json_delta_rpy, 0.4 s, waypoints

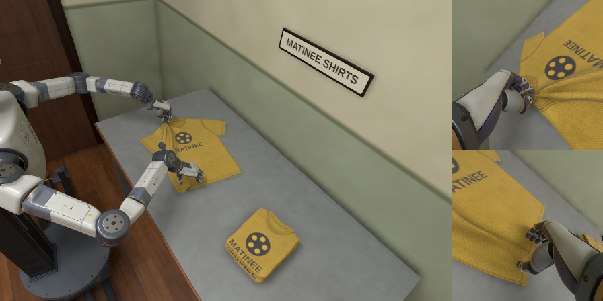R 659 -191 30, 0 0 -100, 100 0 0, 60, tips 15 9 124, 21 85 125, 4 84 125, -12 85 122, -27 87 109. L 673 208 66, 0 -1 -100, -100 -1 0, 0, tips 18 -45 121, 25 -58 126, 3 -57 125, -12 -52 122, -28 -54 109. Base. Camera 391 -936 1026, 36 60 -71, 89 -44 8

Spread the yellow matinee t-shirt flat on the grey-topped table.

{"right": {"position": {"x": 0.2, "y": 0.0, "z": -14.3}, "rotation": {"roll": 0.1, "pitch": 0.1, "yaw": -0.2}, "thumb": {"thumb_x": -0.1, "thumb_y": -0.7, "thumb_z": -0.1}, "index": {"index_x": 0.8, "index_y": 0.1, "index_z": 0.7}, "middle": {"middle_x": 0.1, "middle_y": -0.2, "middle_z": 0.5}, "ring": {"ring_x": 0.0, "ring_y": 0.2, "ring_z": 0.0}, "little": {"little_x": -0.6, "little_y": -0.2, "little_z": 0.6}}, "left": {"position": {"x": 0.1, "y": 0.0, "z": -0.7}, "rotation": {"roll": 0.6, "pitch": 0.0, "yaw": -0.4}, "thumb": {"thumb_x": 2.6, "thumb_y": -29.2, "thumb_z": -16.9}, "index": {"index_x": -5.8, "index_y": 21.7, "index_z": -10.0}, "middle": {"middle_x": 1.7, "middle_y": 11.3, "middle_z": -5.1}, "ring": {"ring_x": 0.0, "ring_y": 0.2, "ring_z": -0.1}, "little": {"little_x": 0.1, "little_y": 0.1, "little_z": 0.0}}, "base": {"forward": -0.1, "left": 0.6, "turn_left": 0.0}}
